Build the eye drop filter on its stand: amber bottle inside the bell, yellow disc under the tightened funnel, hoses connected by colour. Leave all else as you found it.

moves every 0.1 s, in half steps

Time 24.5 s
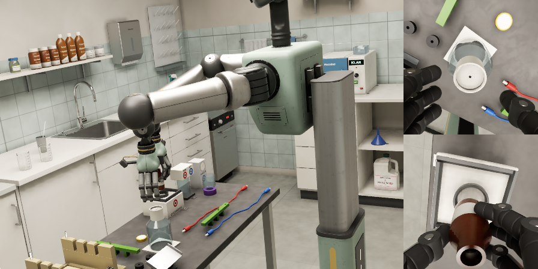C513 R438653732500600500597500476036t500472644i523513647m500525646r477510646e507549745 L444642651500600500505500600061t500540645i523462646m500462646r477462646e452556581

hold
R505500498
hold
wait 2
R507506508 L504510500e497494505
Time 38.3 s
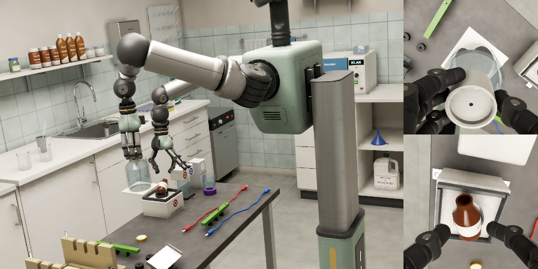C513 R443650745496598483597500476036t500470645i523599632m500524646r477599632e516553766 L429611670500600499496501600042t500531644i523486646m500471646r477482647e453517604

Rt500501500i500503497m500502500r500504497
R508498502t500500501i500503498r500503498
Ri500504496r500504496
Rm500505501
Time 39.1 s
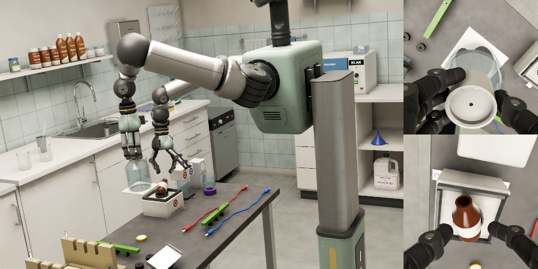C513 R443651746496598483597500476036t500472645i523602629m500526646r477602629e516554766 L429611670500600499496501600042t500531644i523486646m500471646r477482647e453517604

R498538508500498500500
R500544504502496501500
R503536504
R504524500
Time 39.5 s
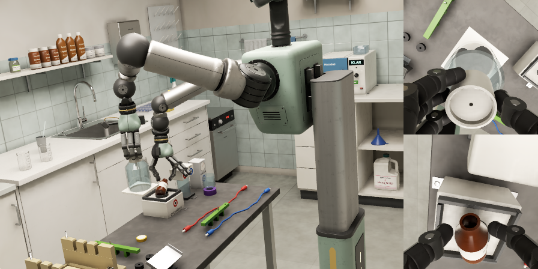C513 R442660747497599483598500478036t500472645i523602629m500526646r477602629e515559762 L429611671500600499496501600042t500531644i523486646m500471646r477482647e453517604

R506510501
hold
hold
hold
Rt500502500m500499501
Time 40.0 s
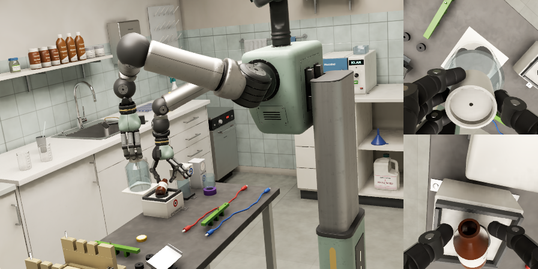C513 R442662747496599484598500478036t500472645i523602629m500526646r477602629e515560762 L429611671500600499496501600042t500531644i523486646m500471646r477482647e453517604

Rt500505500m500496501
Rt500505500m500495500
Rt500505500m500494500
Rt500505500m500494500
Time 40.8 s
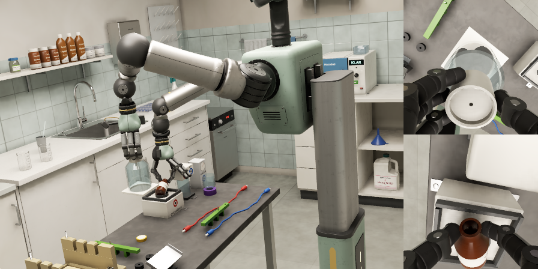C513 R442661747496599484598500478019t500481646i523602629m500517648r477602629e515560762 L429611671500600499496501600042t500531644i523486646m500471646r477482647e453517604

Ri500496503m500494497r500496503
R504494500i500495504r500495504
R504482497504500500500i500495504r500495504
R504466497512500499500i500496503r500496503 Lt500481495r500513495
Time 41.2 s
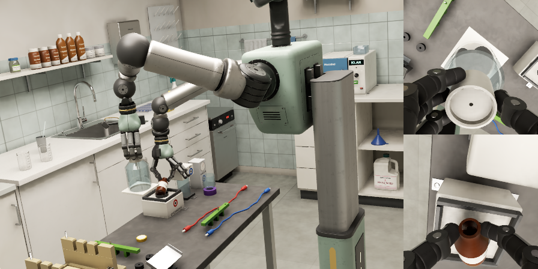C513 R442659747497599486598500478019t500480645i523598633m500517647r477598633e515559762 L429611671500600499496501600042t500531644i523486646m500471646r477482647e453517604

R502450492517500497500i500496503r500496503
R501444485520500494500
R500446478520500494500i500497502m500496499r500497503
R497450470520500494500i500497502r500497502
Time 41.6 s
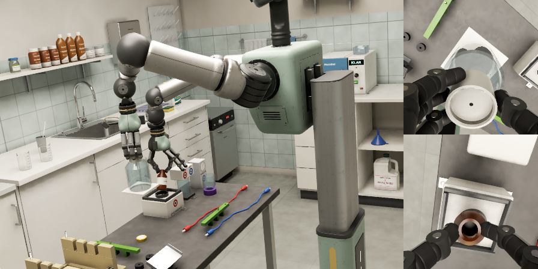C513 R441648744500600501598500478019t500480645i523594635m500517647r477595635e511551756 L429611670500600499496501600042t500531644i523486646m500471646r477482646e453517604

R495462460520500494500i500497502r500496503
R491474454520500496500
R493490459517500497500
R496502467514500498500
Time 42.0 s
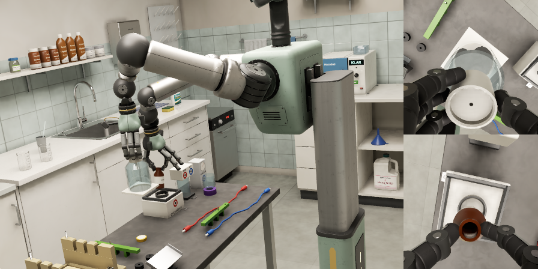C513 R439644735503599513598500478019t500480645i523592637m500517647r477591638e506549741 L429611670500600499496501600042t500531644i523486646m500471646r477482646e453517604

R502504483
R504500495
hold
hold
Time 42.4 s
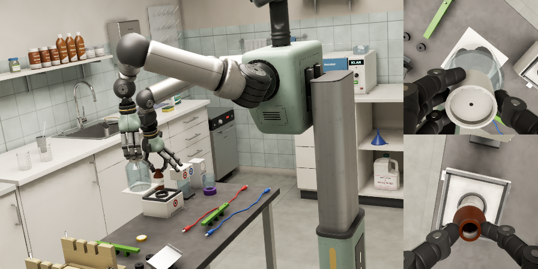C513 R438645733503599517598500478019t500480645i523592637m500517647r477591638e505550737 L429611671500600499496501600042t500531644i523486646m500471646r477482646e453516604

hold
hold
hold
hold
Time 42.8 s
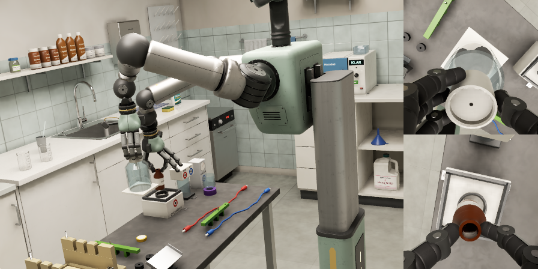C513 R438645733503599516598500478019t500480645i523592637m500517647r477591638e505550737 L429611670500600499496501600042t500531644i523486646m500471646r477482646e453517604

hold
hold
R513508502
R516518499
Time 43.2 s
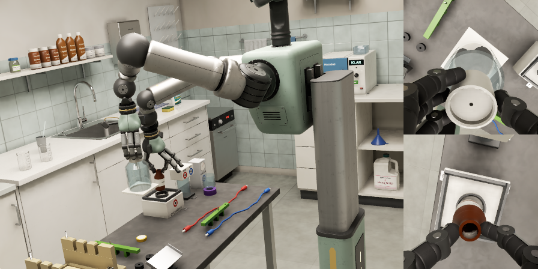C513 R439646733504599516598500478019t500480645i523592637m500517647r477591638e505550737 L429611671500600499496501600042t500531644i523486646m500471646r477482646e453516604

R513522500
R509522500
R506518501
R504514500
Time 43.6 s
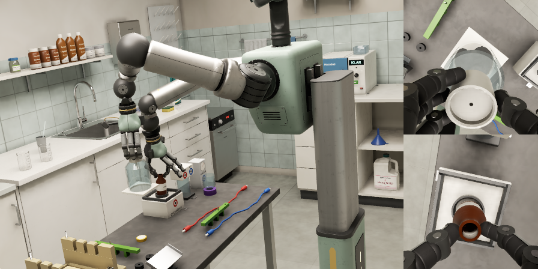C513 R440651733503599516598500478019t500480645i523592637m500517647r477591638e505553738 L429611670500600499496501600042t500531644i523486646m500471646r477482646e453517604

R506512501
R506510501
R506506501
hold
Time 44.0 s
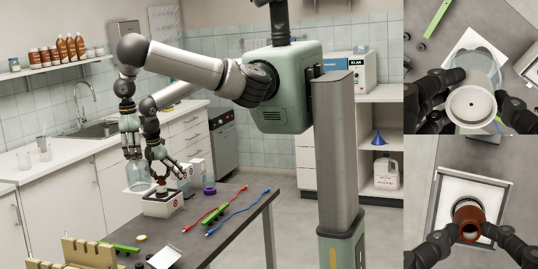C513 R440653733503599517598500478019t500480645i523592637m500517647r477591638e505555737 L429611670500600499496501600042t500531644i523486646m500471646r477482646e453516604

hold
hold
R504500502500502500500t500502499m500498499
Rt500500501m500499500
R506500501500504500500t500499500m500501500
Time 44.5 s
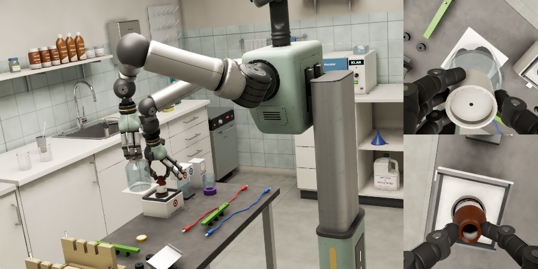C513 R440653733504599517597500477019t500480645i523592637m500517647r477591638e505555737 L429611670500600499496501600042t500531644i523486646m500471646r477482646e453517604

Rt500499500m500501500
Rt500499500m500502500
R506496501500498500500t500498500
R506482501t500495500i500501500m500505500r500501500
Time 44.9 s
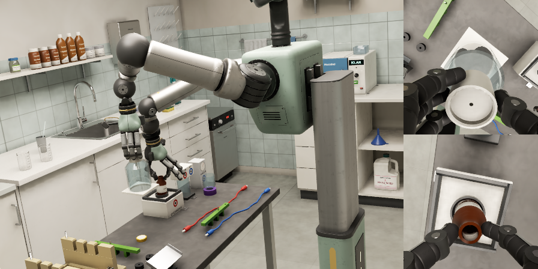C513 R440653733504599517597500476023t500478645i523592637m500518647r477591638e505555737 L429611671500600499496501600042t500531644i523486646m500471646r477482646e453517604

R509468504500496500500t500492500i500506496m500509500r500506496
R515462510499494502500t500490500i500507495m500511500r500508494
R527464518497490501500t500488500i500508494m500512500r500508493
R547466536496482500500t500488500m500512500r500506495e527456577
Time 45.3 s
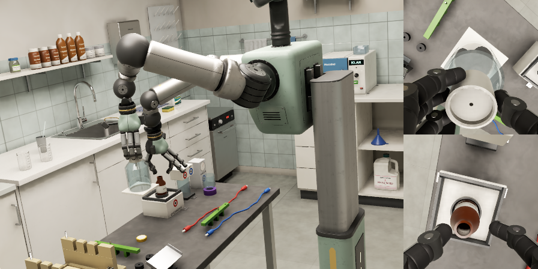C513 R442646735502599516598501481042t500469645i523598633m500529647r477598633e507549744 L429611670500600499496501600042t500531644i523486646m500471646r477482646e453517604

R568470553494474499500t500487500i500504497m500512500r500504496
R579474562491470500500t500487500m500512500r500503498
R582478564491468500500t500487500i500501499m500513500
R582484564492468498500t500487500m500513500
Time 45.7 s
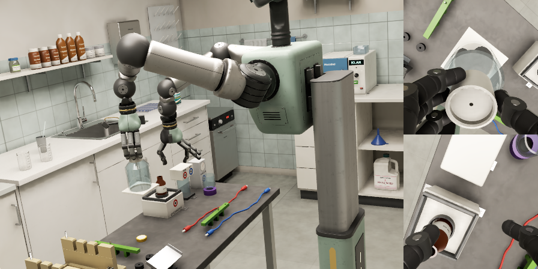C513 R457641747499599511600501503069t500456646i523602629m500542647r477603629e519539768 L429611671500600499496501600042t500531644i523486646m500471646r477482646e453517604

R580490563492468498500t500487499m500513499
R580498563492468498500t500487499i500502498m500512499
R582504564493470497500t500491499
R579514562493470497500m500504500e569496555
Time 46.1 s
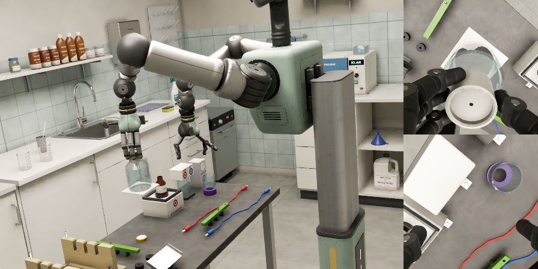C513 R474640761498600506596500527097t500442645i523601631m500557646r477603629e536536786 L429611670500600499495501600042t500531644i523486646m500471646r477482646e453517604

R575526561493470497500t500498500e562502546
R560538547495472497500
R544546533495476497500
R524542518496482498500
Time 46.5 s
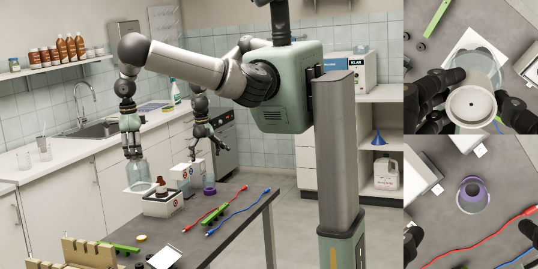C513 R488648772500600501588500547100t500441645i523601631m500558646r477602629e548538794 L429611671500600499496501600042t500531644i523486646m500471646r477482646e453517604

R510532507498490499500
R502516501500496500500
R503504499
hold
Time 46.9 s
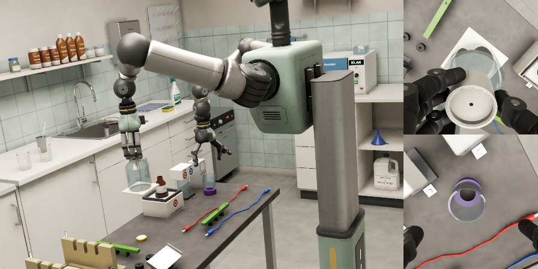C513 R488653773500600500586500551100t500440645i523601631m500558646r477602629e548541794 L429611671500600499496501600042t500531644i523486646m500471646r477482646e453517604

R504498497500500500500
R503498499i500502498
Rt500497500i500498501m500503500r500496503
Rt500492501i500489508m500508501r500487509
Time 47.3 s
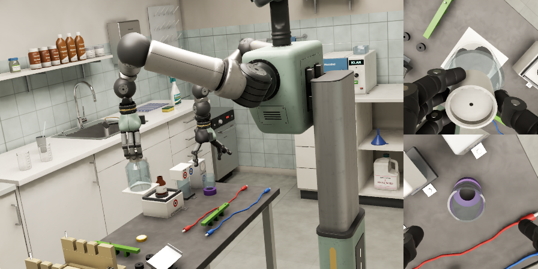C513 R489653773500600500586500551101t500440645i523600631m500558646r477602630e548541794 L429611671500600499496501600042t500531644i523486646m500471646r477482646e453517604

Rt500489501i500481512m500511501r500480513 Li500507498r500514495
Rt500489501i500479512m500510501r500477514
Rt500490499i500486506m500509499r500482509
Rt500494499r500489505
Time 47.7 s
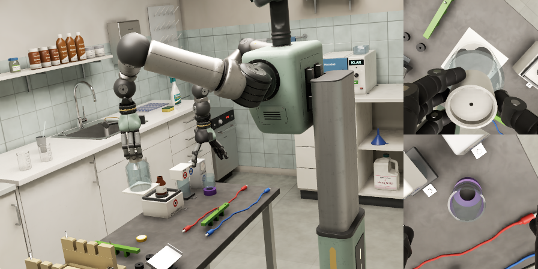C513 R488653773500600500586500551126t500428646i523576648m500571647r477579645e548541794 L429611671500600499496501600042t500531644i523486646m500471646r477482646e453517604

Ri500499499
Ri500501499
Rt500502500i500499499m500498500r500497500 L504498502
R501506498t500506500i500494500m500494500r500494500 L506498516
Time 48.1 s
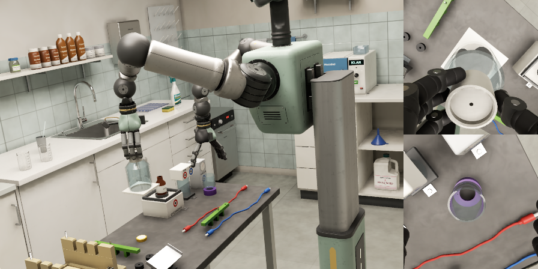C513 R488653773500600500586500551126t500425645i523574647m500574646r477574646e548541794 L429611671500600499496501600042t500531644i523486646m500471646r477482646e453517604

R499512497t500509500i500491500m500491500r500491500 L509498536
R499516497500498500500t500510500i500490500m500489500r500490500 L514496562
R500514500t500510500i500490500m500489500r500489500 L518494587500498500500
R502508501t500508500i500489500m500489500r500489500 L522494602499498502500
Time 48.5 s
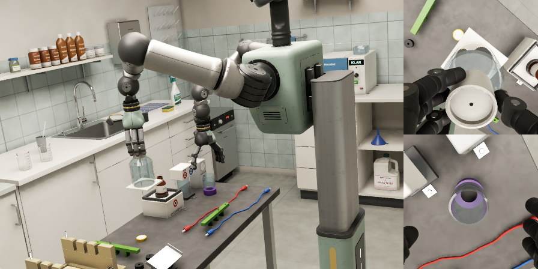C513 R488656773500600500586500552108t500436645i523562647m500561647r477562647e546543794 L431610684500600499495501600042t500531644i523486646m500471646r477482646e452516616

Rt500507500i500489500m500489500r500489500 L523492604
Rt500506499i500489499m500489500r500489500 L524492603e516500610
R504498497t500506499i500489499m500489500r500489500 L523492600500498500500e523502609
Rt500507499i500496500m500495500r500495500 L523494600498498499500
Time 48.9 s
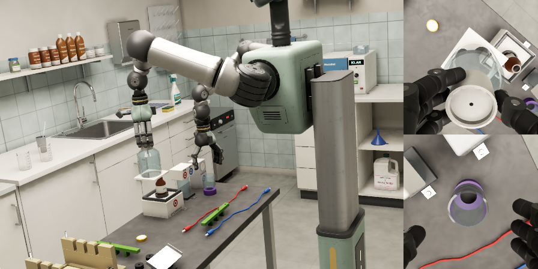C513 R488656773500600500586500552088t500443645i523549646m500548647r477549646e546543794 L436610707500600498494502600042t500531644i523486646m500471646r477482646e456516639

Rt500508500i500495500m500496500r500495500 L522498597
Rt500509500m500498500 L519504594499500502500
Rt500500501m500497500 L517510584
Rt500501500i500496500m500497500r500497500 L512522557
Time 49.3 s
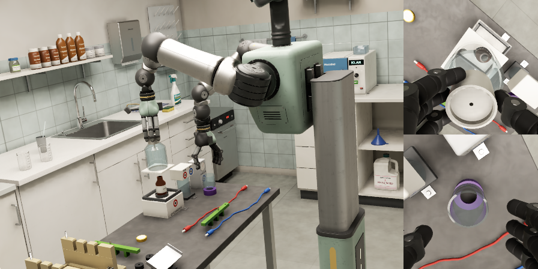C513 R488657773500600500586500552077t500450645i523545646m500545647r477545646e546543794 L439611728499600496494504600042t500531644i523486646m500472646r477482646e464520661

Rt500501500i500499500m500499500r500499500 L507536528502498501500
Rt500505499 L502554505
Rt500504500i500499500m500499500r500499500 L500566496
Rt500502500i500501500m500501500r500501500 L500570496
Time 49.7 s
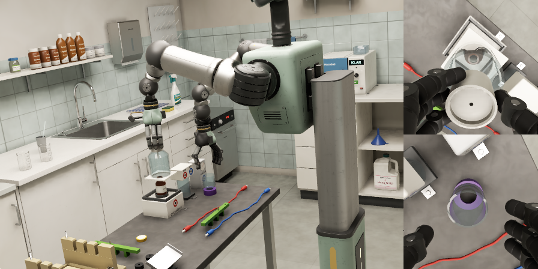C513 R488656773500600500586500552074t500452645i523544646m500543647r477544646e546543794 L440622732499600496493503600042t500531644i523486646m500472646r477482646e464528666

Rt500501500i500500501m500501500r500499500 L501568498
Rt500502500i500501500r500501500 L503552499
L504534497
L503514495
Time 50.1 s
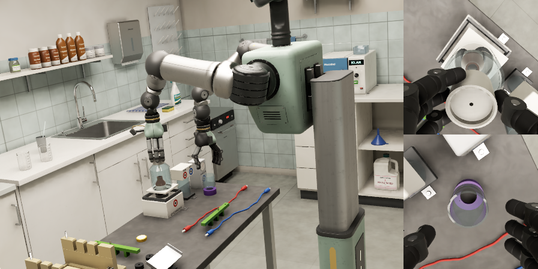C513 R488657773500600500586500552073t500454645i523544647m500544647r477544646e546543794 L440635733499600497493503600042t500531644i523486646m500472646r477482646e463535667

hold
hold
hold
hold
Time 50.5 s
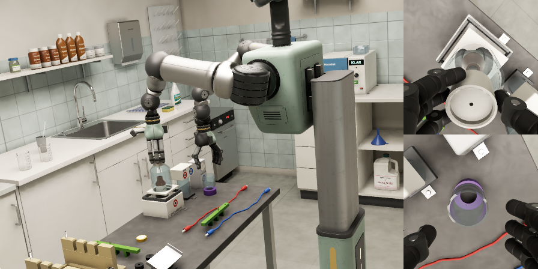C513 R488656773500600500586500552072t500454645i523544646m500544647r477544646e546543794 L440635732499600497493503600042t500531644i523486646m500472646r477482646e463536667

hold
R500498496 L503498495
R498496495 L502498492
hold
hold
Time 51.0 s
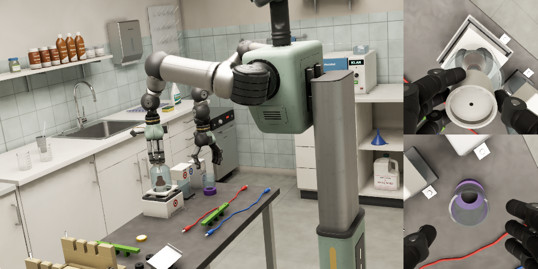C513 R487656773500600500586500552072t500454645i523544646m500544647r477544646e546543794 L440635732499600497493503600042t500531644i523486646m500472646r477482646e462536666

hold
hold
R501512498 L497506496499500502500
R501528498 L495514497
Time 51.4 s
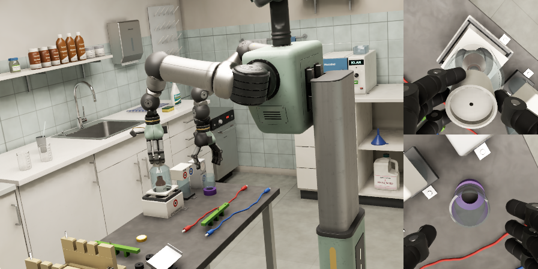C513 R487657773500600500586500552072t500454645i523544646m500544647r477544646e546543794 L440635732499600497493503600042t500531644i523486646m500472646r477482646e463536667

R501544498 L497516496
R500554500 L500514496
R501552498e493550497 L500512496e502512505
R502544496 L502510496e505510509
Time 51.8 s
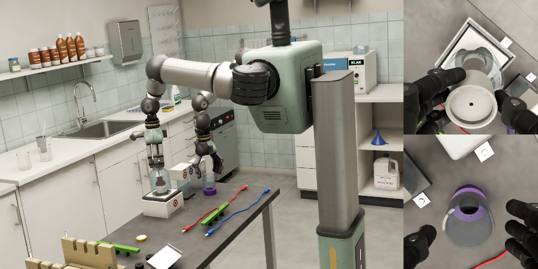C513 R487667773501600500586500552072t500454645i523544646m500544647r477544646e544552793 L439640732498600496493504600042t500531644i523486646m500472646r477482646e463538668

R501530498 L504508497
R502520496 L503506495
R502510496
L501502494
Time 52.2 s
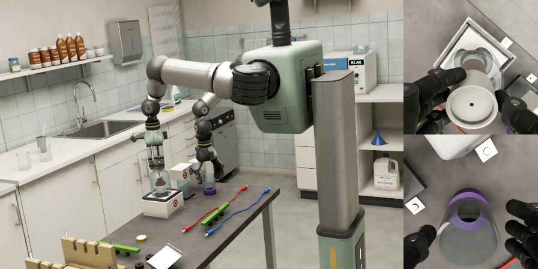C513 R487674773500600500586500552072t500454645i523544646m500544647r477544646e543555792 L439641732498600496493504600042t500531645i523486646m500472646r477482646e463539668

hold
hold
L502498496
hold
hold
